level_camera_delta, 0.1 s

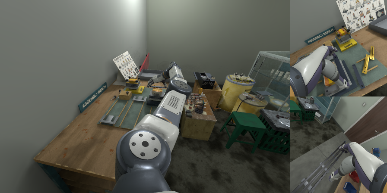R 570 281 -19, 0 100 0, 99 0 12, 96, tips 15 -12 123, 21 106 124, 4 106 125, -13 107 122, -28 104 102. L 96 429 862, 2 95 31, 96 7 -27, 96, tips 16 21 119, 21 -112 121, 3 -98 124, -13 -113 118, -28 -110 98. Base. Head 83 31. Camera 556, 0 52 85, 100 0 0

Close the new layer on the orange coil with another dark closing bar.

R500500500 L500516499500500500499t499498501i500500500m500508500l500500500 B500500500
